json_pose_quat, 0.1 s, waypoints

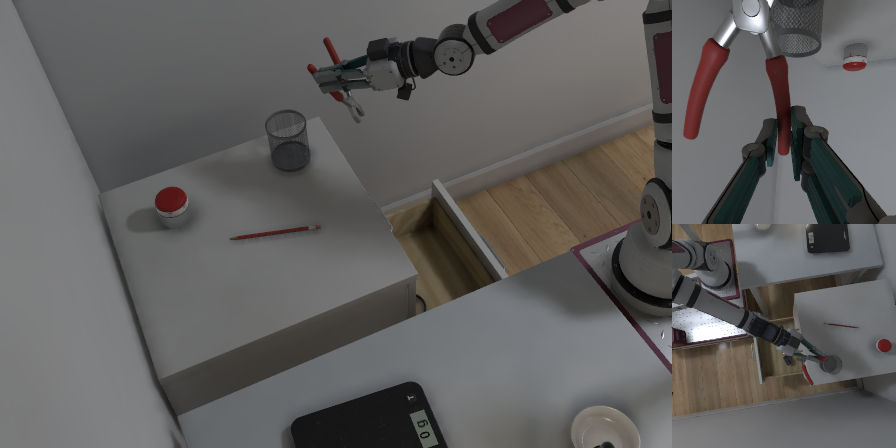R 768 -508 958, 77 -54 -34, 56 83 -7, 13. Camera 1142 553 1902, -20 -60 -77, -91 40 -7
{"arm": {"position": [0.768, -0.508, 0.958], "rotation": [0.541, 0.221, 0.788, -0.194], "gripper": 0.013}}

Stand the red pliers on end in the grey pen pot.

{"arm": {"position": [0.840, -0.517, 0.988], "rotation": [0.635, 0.150, 0.714, -0.254], "gripper": 0.000}}
